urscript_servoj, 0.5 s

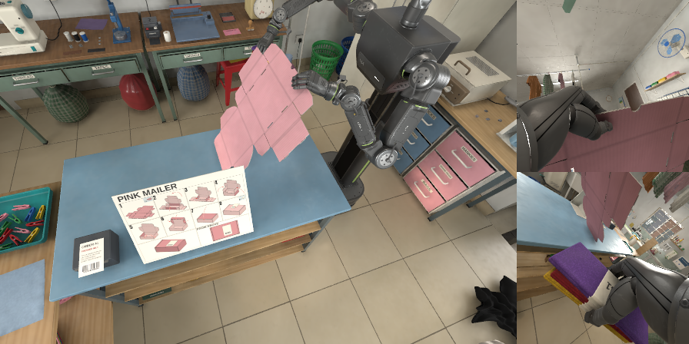R joints 63 97 -86 102 128 -33 -57, 427 -443 1002, 11 8 -99, 81 57 13, 51, tips 13 4 104, 18 68 106, 4 68 105, -10 68 102, -23 70 92. L joints 20 22 -19 135 22 -42 37, 505 51 1232, 61 -67 -42, -57 0 -82, 0, tips 13 -32 104, 17 -42 105, 5 -40 106, -11 -39 102, -23 -40 91. Torso joints 815. Base. Camera 894 706 1777, -22 -49 -84, -95 31 6
servoj([1.1081, 1.6878, -1.5092, 1.7788, 2.2335, -0.5709, -0.9937]) # right
rq_move(93) # right
set_thumb([0.013, 0.004, 0.104]) # right
set_index([0.018, 0.068, 0.106]) # right
set_middle([0.004, 0.068, 0.105]) # right
set_ring([-0.010, 0.068, 0.102]) # right
set_little([-0.023, 0.070, 0.092]) # right
servoj([0.3495, 0.3919, -0.3284, 2.3526, 0.3839, -0.7303, 0.6427]) # left
rq_move(255) # left
set_thumb([0.013, -0.032, 0.104]) # left
set_index([0.017, -0.042, 0.105]) # left
set_middle([0.005, -0.040, 0.106]) # left
set_ring([-0.011, -0.039, 0.102]) # left
set_little([-0.023, -0.040, 0.091]) # left
set_torso([0.815])
set_base([0.000, 0.000, 0.0000])

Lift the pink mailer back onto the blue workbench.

servoj([1.1176, 1.6901, -1.5158, 1.7817, 2.2288, -0.5724, -0.9887]) # right
rq_move(141) # right
set_thumb([0.014, 0.023, 0.103]) # right
set_index([0.017, 0.058, 0.104]) # right
set_middle([0.004, 0.065, 0.104]) # right
set_ring([-0.010, 0.064, 0.101]) # right
servoj([0.3481, 0.3919, -0.3296, 2.3529, 0.3812, -0.7271, 0.6419]) # left
set_thumb([0.014, -0.065, 0.085]) # left
set_index([0.014, -0.014, 0.087]) # left
set_middle([0.004, -0.034, 0.102]) # left
set_ring([-0.009, -0.035, 0.101]) # left
set_torso([0.762])
set_base([0.000, 0.000, -0.0004])
